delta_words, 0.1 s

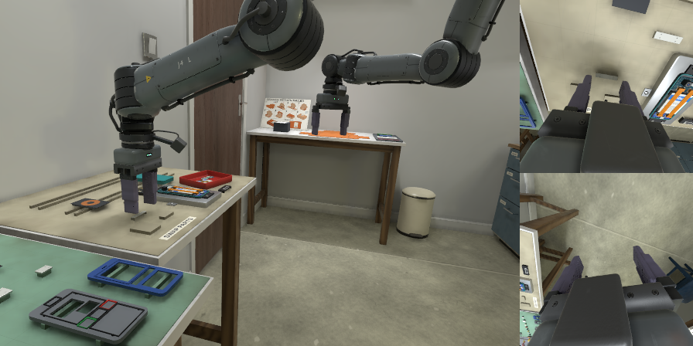R 238 103 1045, 0 100 0, 97 0 25, 94. L -248 233 637, 0 100 0, 27 0 96, 53. Base. Camera 268, 1 24 97, 100 -4 0

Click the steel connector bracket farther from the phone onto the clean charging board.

R right 0 L down 10 B500500500
